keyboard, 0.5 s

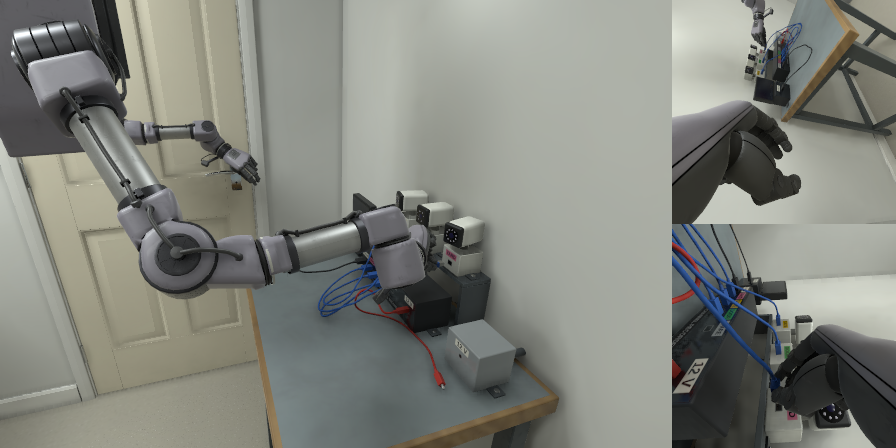R 202 366 691, 71 58 41, -26 -32 91, 0, tips 15 37 124, 22 60 127, 5 43 121, -12 43 55, -28 40 51. L -325 362 1361, 51 81 29, -64 13 75, 29, tips 15 -25 124, 22 -69 125, 5 -69 125, -11 -40 66, -27 -38 59. Base. Camera 514, 0 37 93, 100 0 0

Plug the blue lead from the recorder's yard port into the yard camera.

R> d3 w1 k1 thumb -1 -8 5 index 0 5 2 middle 0 3 2 L> x1
